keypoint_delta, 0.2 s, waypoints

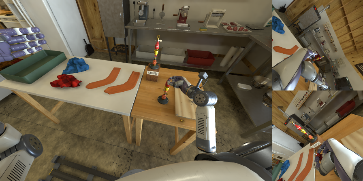R 190 395 460, -85 23 46, 50 16 85, 3, tips 18 34 106, 18 59 108, 6 44 67, -10 41 59, -21 40 54. L -293 87 283, 97 -7 23, 22 -20 -96, 96, tips 15 12 123, 21 -106 124, 4 -106 125, -13 -107 122, -28 -104 102. Camera 1387, 0 73 69, 100 0 0

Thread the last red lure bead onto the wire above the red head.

R500500500497500495503501505t500495501i500504500m500500500r500499500l500500501 L500500500
